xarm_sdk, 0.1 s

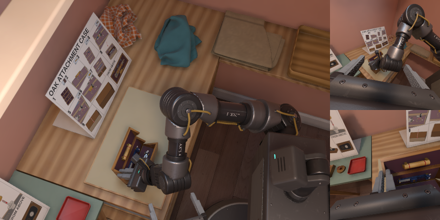R 585 -68 122, 78 -13 -62, -17 -99 0, 7. L 387 90 409, 42 -83 -37, -90 -42 -8, 110. Camera 381 379 1461, 6 -48 -88, -99 -15 2
right.set_servo_cartesian([584.7, -68.0, 122.1, -179.8, -51.9, -9.8])
right.set_gripper_position(53)
left.set_servo_cartesian([387.3, 89.6, 408.8, -167.6, -68.0, -76.5])
left.set_gripper_position(850)

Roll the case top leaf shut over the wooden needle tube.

right.set_servo_cartesian([584.5, -68.5, 122.2, -179.8, -51.7, -9.9])
right.set_gripper_position(60)
left.set_servo_cartesian([386.8, 90.1, 409.0, -167.5, -68.0, -76.6])
